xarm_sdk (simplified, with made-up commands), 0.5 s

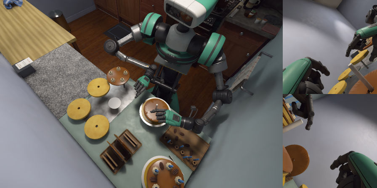R 449 -76 161, 83 -21 -52, 56 27 78, 52, tips 15 1 124, 15 93 126, 6 44 74, -10 40 66, -21 39 59. L 513 99 174, 19 -70 -69, -10 69 -72, 51, tips 15 -2 125, 15 -92 125, 7 -43 74, -10 -40 66, -21 -39 60. Base. Camera 790 142 887, -44 -24 -87, -50 87 1
right.set_servo_cartesian([448.9, -75.7, 160.9, 123.6, 20.1, 88.8])
right.set_gripper_position(463)
right.move_thumb(14.6, 1.2, 124.5)
right.move_index(14.6, 93.3, 125.7)
right.move_middle(6.5, 43.8, 74.3)
right.move_ring(-10.1, 40.2, 65.7)
right.move_little(-21.3, 38.7, 59.2)
left.set_servo_cartesian([513.2, 99.1, 173.8, -133.6, 3.7, -168.0])
left.set_gripper_position(449)
left.move_thumb(15.0, -1.9, 124.6)
left.move_index(15.3, -91.9, 125.4)
left.move_middle(6.5, -43.4, 74.0)
left.move_ring(-9.6, -40.3, 66.0)
left.move_little(-21.1, -38.8, 59.5)
base.move(0.0, 0.0, 0.0)

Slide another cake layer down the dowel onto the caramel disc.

right.set_servo_cartesian([488.5, -168.0, 183.0, 140.0, 12.8, 78.4])
right.set_gripper_position(491)
right.move_thumb(14.6, -1.3, 124.4)
right.move_index(14.8, 95.5, 125.6)
right.move_middle(6.4, 43.8, 73.7)
right.move_ring(-10.2, 40.3, 65.3)
right.move_little(-21.2, 39.0, 58.8)
left.set_servo_cartesian([523.6, -8.8, 181.9, -149.2, -7.5, -155.8])
left.set_gripper_position(488)
left.move_thumb(15.1, 1.7, 124.0)
left.move_index(15.4, -94.8, 124.8)
left.move_middle(5.7, -43.6, 74.0)
left.move_ring(-9.7, -40.4, 66.0)
left.move_little(-21.3, -39.3, 59.1)
